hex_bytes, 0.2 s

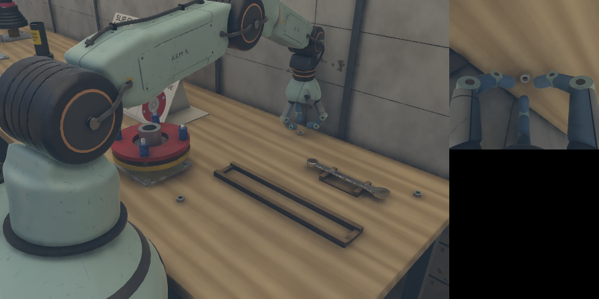R 215 518 1082, 5 100 6, -88 1 47, 33, tips 0 -24 132, 21 12 132, -21 12 132. Base. Camera 544, 0 48 88, 100 0 0

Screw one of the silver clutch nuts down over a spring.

8138048D280280181CCFD80080B7FD7F28017FC80E8017F6800800800
